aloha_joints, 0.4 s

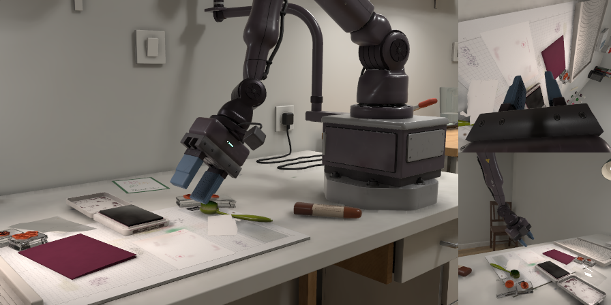R joints 12 47 14 111 20 -19 63, 491 -1 835, 64 0 -77, 77 -1 64, 37. Camera 915 628 1012, -61 -77 -16, -78 62 -1
[0.206, 0.828, 0.243, 1.945, 0.351, -0.337, 1.100, 0.39]

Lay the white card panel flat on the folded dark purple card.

[0.251, 1.031, 0.242, 1.779, 0.310, -0.408, 1.113, 0.39]
